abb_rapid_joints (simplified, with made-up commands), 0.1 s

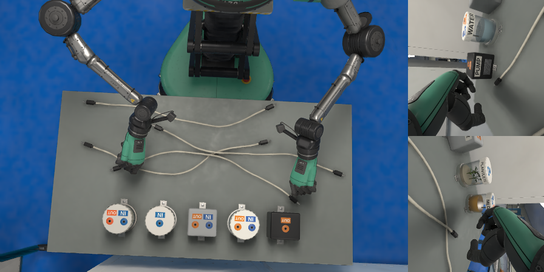R joints 80 59 -97 109 22 -71 43, 547 -301 98, 16 -59 -79, 97 24 1, 15, tips 17 26 106, 17 67 108, 6 44 75, -10 40 66, -21 39 60. L joints 36 44 -39 101 14 -61 0, 601 278 96, 34 52 -78, -86 50 -4, 14, tips 17 -26 107, 18 -67 108, 6 -43 75, -10 -40 67, -21 -39 60. Torso joints 282. Base. Camera 676 -68 1474, -15 1 -99, -5 100 2
T_ROB_R: MoveAbsJ [80.1,58.9,-96.6,109.2,22.2,-70.6,43.3], v10, fine, tool0;
T_ROB_R: g_MoveTo 14.5;
T_ROB_R: Set_thumb [16.6,26.0,106.2];
T_ROB_R: Set_index [17.3,67.3,107.8];
T_ROB_R: Set_middle [6.1,43.8,74.5];
T_ROB_R: Set_ring [-9.8,40.4,66.0];
T_ROB_R: Set_little [-21.1,39.3,59.9];
T_ROB_L: MoveAbsJ [36.0,43.6,-38.5,100.7,13.8,-61.2,-0.1], v10, fine, tool0;
T_ROB_L: g_MoveTo 14.0;
T_ROB_L: Set_thumb [17.1,-26.4,106.6];
T_ROB_L: Set_index [17.6,-67.5,107.8];
T_ROB_L: Set_middle [6.1,-43.4,74.7];
T_ROB_L: Set_ring [-10.1,-40.0,66.5];
T_ROB_L: Set_little [-21.1,-39.1,59.9];
Set_torso [282.3];
Set_base [0.0,0.0,0.0];

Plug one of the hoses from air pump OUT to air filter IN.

T_ROB_R: MoveAbsJ [76.6,56.6,-99.2,102.2,14.5,-66.5,42.5], v300, fine, tool0;
T_ROB_R: g_MoveTo 14.8;
T_ROB_R: Set_thumb [16.7,26.0,106.2];
T_ROB_R: Set_index [17.1,67.1,107.5];
T_ROB_R: Set_middle [6.1,43.4,74.5];
T_ROB_R: Set_ring [-9.9,40.7,66.1];
T_ROB_R: Set_little [-20.4,38.8,59.9];
T_ROB_L: MoveAbsJ [38.5,37.6,-43.3,90.6,6.6,-53.8,-3.1], v500, fine, tool0;
T_ROB_L: g_MoveTo 13.9;
T_ROB_L: Set_thumb [17.3,-26.2,106.8];
T_ROB_L: Set_index [17.6,-67.6,107.9];
T_ROB_L: Set_middle [6.1,-43.8,74.4];
T_ROB_L: Set_ring [-10.3,-40.2,66.0];
T_ROB_L: Set_little [-20.9,-39.5,59.5];
Set_base [0.0,0.1,0.0];
